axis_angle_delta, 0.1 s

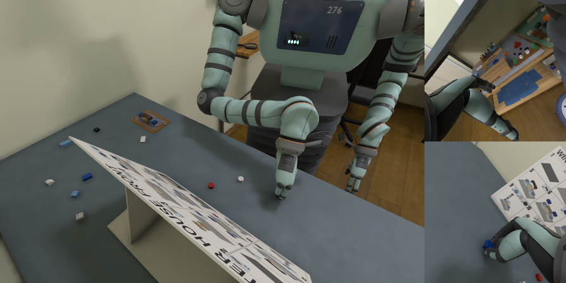R 437 26 817, 0 0 -100, 100 -2 0, 4, tips 13 27 104, 14 50 105, 5 36 55. L 175 251 640, 0 0 -100, -100 0 0, 81, tips 13 10 103, 18 -89 104, 3 -90 105. Base. Camera 777 -2 1286, -66 -31 -68, -40 92 -4

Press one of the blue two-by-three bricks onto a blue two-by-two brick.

right position: -0.4 -1.4 1.4; rotation: 0.13 -0.64 -0.76 0.7; gripper: 0.0; thumb: 0.1 1.4 -0.4; index: 0.2 -1.3 -0.4; middle: 0.0 0.0 -0.1
left position: 0.0 0.0 0.0
base: 0.0 0.0 0.0
